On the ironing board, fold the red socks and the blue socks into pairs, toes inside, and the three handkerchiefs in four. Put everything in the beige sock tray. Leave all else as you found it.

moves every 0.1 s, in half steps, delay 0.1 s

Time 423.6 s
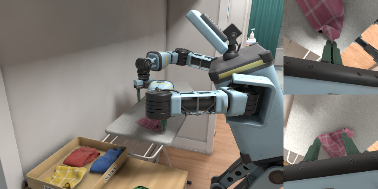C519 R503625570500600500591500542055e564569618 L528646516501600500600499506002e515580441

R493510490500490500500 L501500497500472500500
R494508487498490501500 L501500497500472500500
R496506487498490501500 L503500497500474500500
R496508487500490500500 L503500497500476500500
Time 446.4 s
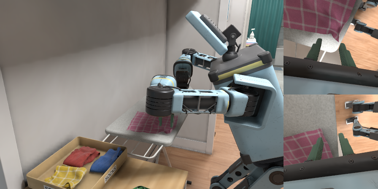C519 R558643567501600500596499472040e581572639 L531639514500600500596500473045e516576439

L500500500
hold
hold
hold
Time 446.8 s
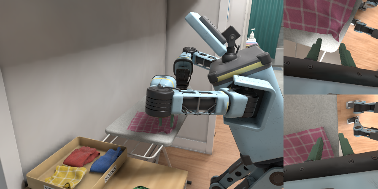C519 R558641567500600500596500473040e581570639 L531639514500600500596500473045e515577439

R500500500
R495502504 L503502501
R484504509 L507506502
R473508513501500502506 L511514503501500502503
R463516516 L516522503501498502500e499504509
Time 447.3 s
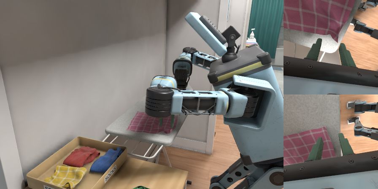C519 R555641568500600500596500473040e581570639 L532640514500600500596500473045e515577439

R469524514501502502507 L513530502501498502500
R483530507 L507534502
R496532501 L503536501
R498524501 L500528500
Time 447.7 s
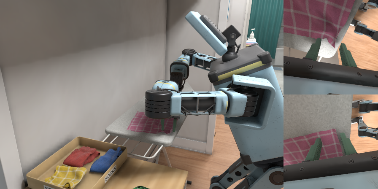C519 R550647571499600501596501472048e581573639 L534647514499600500596501474048e515580441

R500516500 L500518500
L500508500
hold
R500500500
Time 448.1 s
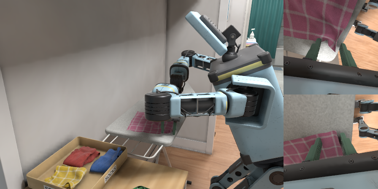C519 R550650571499600500596502472048e580575639 L534650514498600500596502474048e515582441

hold
R500502500 L500500500
R500504500 L500502500
R500504500 L500506500
R500504500 L500506500
R500506500 L500504500
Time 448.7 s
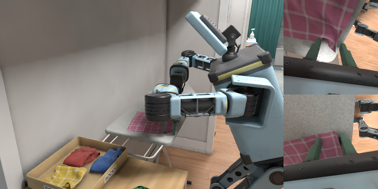C519 R550650571499600500596501472048e580576639 L534651514498600500596502474048e515583441

R500506500 L500504500
R500504500 L500506500
R500504500 L500506500
R500506500 L500504500
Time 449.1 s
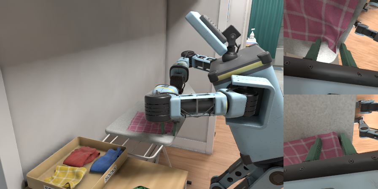C519 R550651571499600500596501472048e580576639 L534652514498600500596502474048e515583441

L500506500
R500504500
R500506500
L500504500
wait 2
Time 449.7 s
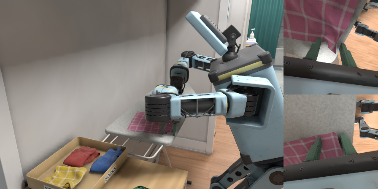C519 R550652571498600501596502472048e580577639 L534652514499600500596502474047e515584441

hold
R500504500498500501500
R498504501499500503500
R498504501501500502494 L498504501500500500494
R494504502 L496504501
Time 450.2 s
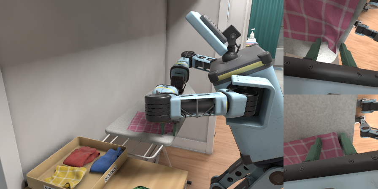C519 R550652571497600500596503472048e580577639 L534652514498600500596502474048e515584441

R490504503501500502490 L492504502501498502488
R490504503 L490504503
R490504503500498500494 L490504503501500502482
R489504504 L489504504
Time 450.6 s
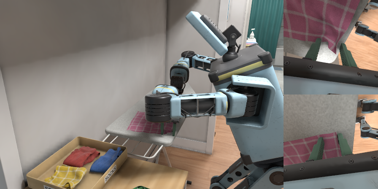C519 R549652571497600501596503472030e580577639 L534652515498600500597502474048e515584441

R492504502501500502495 L490504503503500501481
R492504502 L494504502
R494504502501500502494 L494504500501500502494
R492504502 L492504501
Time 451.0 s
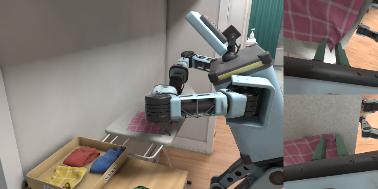C519 R547652571496600501596504472019e580577639 L532652515497600501597503474019e515584441

R494504502499500503494 L492504501501500502494
R492504502 L490504501
R494506502501500502496 L492506502499500503495
R492504502 L492504502
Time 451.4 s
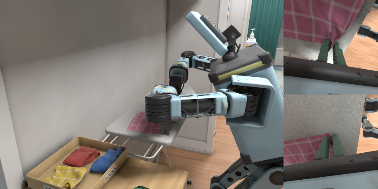C519 R546652572494600501596506472007e580577639 L531652515496600502596504474010e515584441

R492504502 L492504501501500502495
R490504503 L490504501501500502495
hold
L496506501
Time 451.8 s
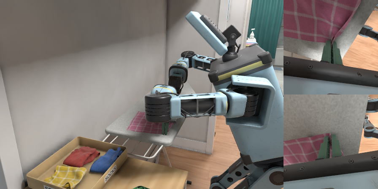C519 R545652572494600502596506472007e580577639 L530652516495600501596505474002e515583441

hold
R496504501
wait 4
L496504501
R494498502 L494500502
R492492502 L492494501
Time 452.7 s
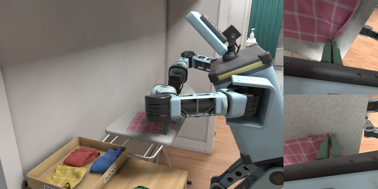C519 R545652572494600502596506472006e579577639 L529652516495600501596505474002e515583441

R490486503500500500495 L490488501
R490482503 L492482502499500498500
R489478504 L490480503
R485476505499498498500 L487480504499498498500
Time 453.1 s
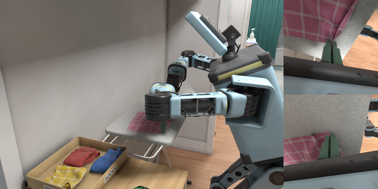C519 R543649573494600502596506472002e580576639 L528650516496600501596504474002e515582441

R483476505499498496500 L485478505
R479474507498500494500 L483474505499500496500
R473468507498500492500 L479472507498500492500
R469466508497498490500 L473470508499498490500
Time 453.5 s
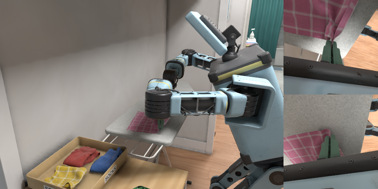C519 R538643574497600501596503473002e580573639 L524644517499600500597501475002e515580441

R465470509496498489500 L469472508498498488500
R460474513496498487500 L465474509496498489500
R454480515497498484500e478494478 L460480513496498487500e498490520
R448486514497498484500e471496469 L456486512497498484500
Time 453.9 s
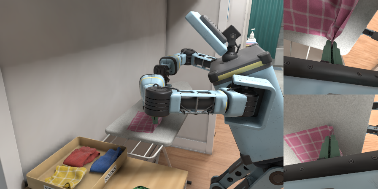C519 R530636577507600498596493474002e578572636 L517638519507600498597492476002e514578443

R446494515495498485500 L454496513497498484500
R448504514495500483500 L456504512495498485500
R450510514497500484500 L457510511495498485500
R452514513498498486500 L459512511498498486500
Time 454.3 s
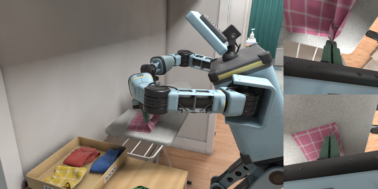C519 R518635580520598495595480475002e571573629 L507637522520598495595479478002e514579449

R457522511496498489500 L463518510498498488500
R462526512497500490500 L466522511497498490500
R468526510499500492500 L473524508498500492500
R475526508498500494500 L479524507498500494500
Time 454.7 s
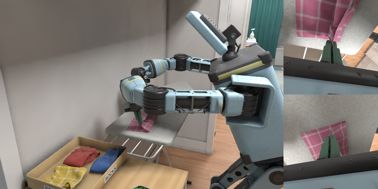C519 R510639582527596493593472477002e564578621 L499641524529596494593471480002e513583456

R480526504499498496500 L482522504
R485524505 L487522504499500498500
R489520504499500498500 L489520504
R490518503 L492518502499498498500
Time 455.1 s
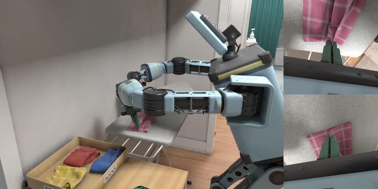C519 R505645584531595492592468477002e560582614 L495646525532594493592467480002e513586461

R492518502499500498500 L494516502
R492516502 L494512502
L496506501
hold
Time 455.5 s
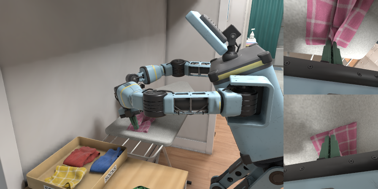C519 R503648584532594492592467478002e559585611 L494649526533594493592466481002e514588463

R500500500
hold
R500500500500500500510 L500502500500500500506
R497502499501502504506 L496502499501502504500
R494502500502502508504 L494502500502502508509e499490492
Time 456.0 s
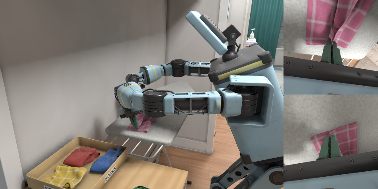C519 R503648584532594492592467478010e559585611 L494650526533594493592467481006e514588463

R494502502503502510500 L494500502503502510500
R494502502503502510516 L494500502504502511507
R492502502504502511500 L494502500504502511500
R492502502504502511500 L492502501502502512500
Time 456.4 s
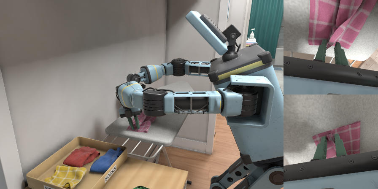C519 R502649584526596493593473476022e560585614 L493650526526596495594474479022e513587461

R490502503504500513500 L490504501502500514500
R487504504505500515500 L486504502503500516500
R487504504505500517500 L486502502505500517500
R487504504504500518500 L486502502505500517500
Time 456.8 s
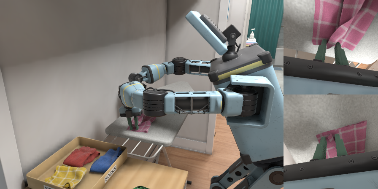C519 R500650585515599496595484474022e562583617 L490651526515599496596484478022e513586459

R487504504504500518500 L486504502504500518500
R485504505505500517500 L486502502504500518500
R484502503504500511500 L482500504504500511500
R482500504502500506500 L477500505502500506500
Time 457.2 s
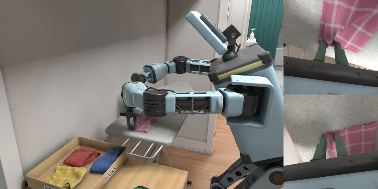C519 R497650586504600499597496474022e564582620 L487651527503600499597497477022e513585456

R480500504501500504500 L475502506501500504500
R481500506499500504500 L477500505501500504500e499494511
R483500505499500504500 L477500505501500504500
R482500504501500504500 L477500505499500504500
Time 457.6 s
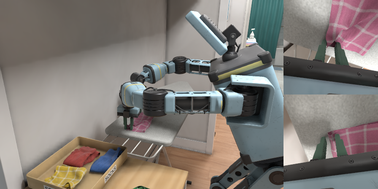C519 R492650587498600501597502474022e563582619 L482651528498600501597502477022e513585457

R480500504 L477500505
R481502506501500504500 L474500504501500504500
R481502506 L474500504
R482498504501500504500 L478498505501500504500
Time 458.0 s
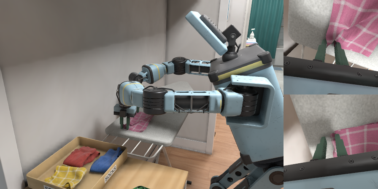C519 R489650588496600501597504474022e561583617 L477651529496600501597504477022e513585460

R488482502 L487482504
R494464502e499474496 L492464502
R496454501 L496454501
R496458501 L498458501
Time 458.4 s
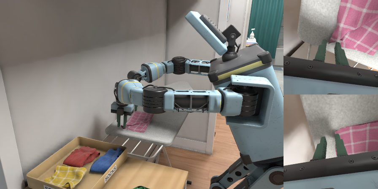C519 R486647589494600502596506474022e561581615 L473647530494600502597506477022e513583462

R498476501 L497476499
hold
hold
hold
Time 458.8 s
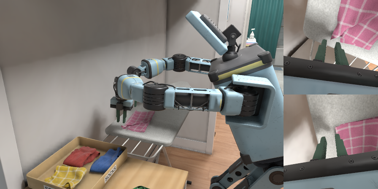C519 R485641589494600502596506474022e561578615 L473642530494600502597506477022e513581462

R510500497499500498496 L509498501499500498496
R518500492499500496488 L517496501499500498489
R526500490499500496500 L526496502499500496500
R534500489498500494496 L534496502498500494496e500492494
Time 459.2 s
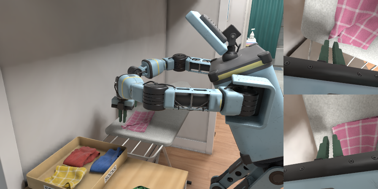C519 R488641588496600501597505474010e561577616 L475641530495600501597505477011e513580461

R544500486498500494500 L545500503498500492500e501492489
R549502482498500494495 L551504501498500494495e499496490
R550510480 L552516500499500496500
R546520481 L548526499
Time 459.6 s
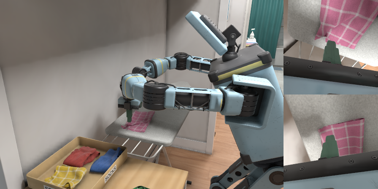C519 R498641584499600500597501474000e564576621 L485641530499600500597501477000e513579459

R532528488 L534534500
R517528495 L517530501
R508526498 L507526502
R502522499 L503522501
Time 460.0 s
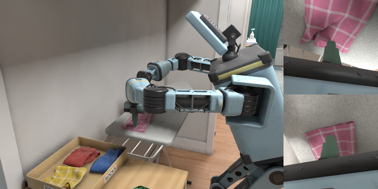C519 R504647582500600500597500474000e567578625 L491648530500600500597500477000e513582457

R500512500 L500512500
R500504500
L500500500
hold
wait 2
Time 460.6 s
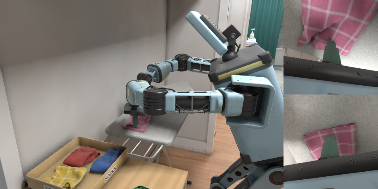C519 R504650582500600500597500474000e567579625 L492650531500600500597500477000e513584457

R500502500 L500502500
R500504500 L500504500
R500504500 L500504500
R500504500 L500504500
R500504500 L500504500
